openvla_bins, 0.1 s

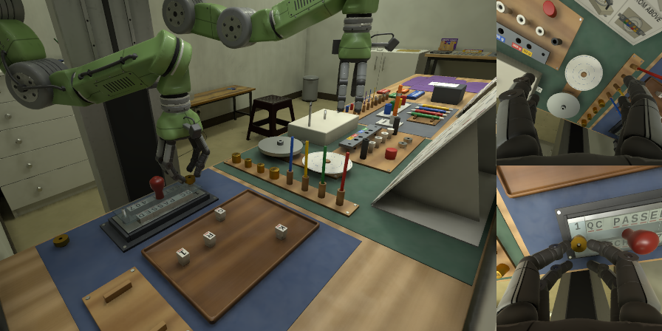R -145 15 657, 3 89 45, -79 30 -54, 22, tips 18 -19 147, 18 19 147, -18 19 146, -18 -19 147. L 246 -166 698, 3 89 46, -25 45 -86, 126, tips 18 74 147, 18 -74 147, -18 -74 147, -18 74 147. Base. Camera 1172, -3 -89 -45

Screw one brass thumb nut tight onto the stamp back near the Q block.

128 128 128 128 131 129 33 128 127 129 128 129 128 128 128 128 128 130 128 128 128 128 128 128 128 255 128 128 128 128 128 128 128 128 128 128 128 128 128 128 128
